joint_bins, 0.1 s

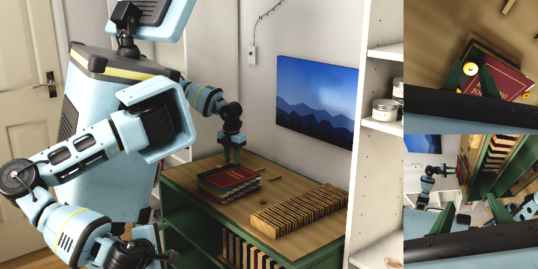R joints -59 -5 53 125 -54 86 143, 25 -339 177, 69 65 -32, -3 -42 -91, 60. L joints 95 35 -102 89 -100 72 83, 501 190 93, 0 0 -100, 44 -90 0, 33. Torso joints 478. Base. Camera -281 -1275 817, 38 86 -34, 91 -42 -4

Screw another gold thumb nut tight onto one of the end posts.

128 128 128 128 128 128 128 139 126 128 130 128 127 129 171 76 129 128 128 128
